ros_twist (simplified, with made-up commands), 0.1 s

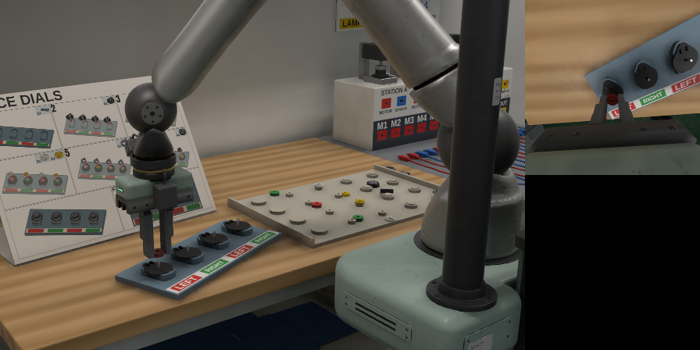R 351 370 60, 0 0 -100, -2 -100 0, 19. Base. Camera -608 863 507, 77 -56 -29, -59 -81 0

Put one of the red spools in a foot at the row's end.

twist: {linear: {x: -0.001, y: 0.000, z: -0.008}, angular: {x: 0.00, y: 0.00, z: 0.00}}
gripper: {position: 0.011}
cmd_vel: {linear: {x: 0.000, y: 0.000}, angular: {z: 0.00}}
